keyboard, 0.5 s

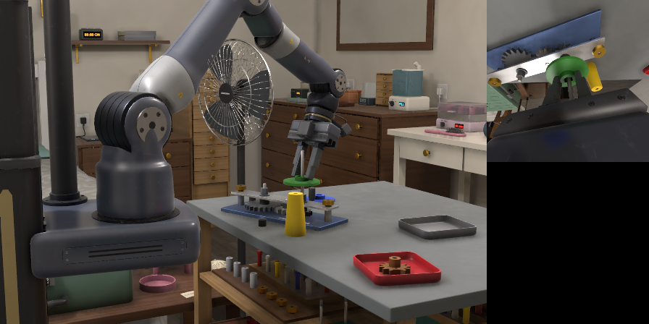R 136 277 1589, -28 91 -31, 74 0 -67, 29. Base. Camera 389, 0 16 99, 100 1 0

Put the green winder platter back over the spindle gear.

> f10 k1 l1 x29
